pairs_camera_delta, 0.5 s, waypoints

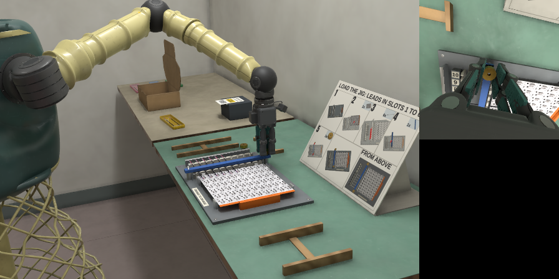R 186 28 1596, 7 94 33, 19 31 -93, 24. Base. Camera 642, -7 -94 -33

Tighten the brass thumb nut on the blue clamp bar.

position x=-1 y=+0 z=+2 rotation rx=-4.1 ry=-53.6 rz=-18.6 grip=+10 | base forward=+0 left=+0 turn_left=+0.0
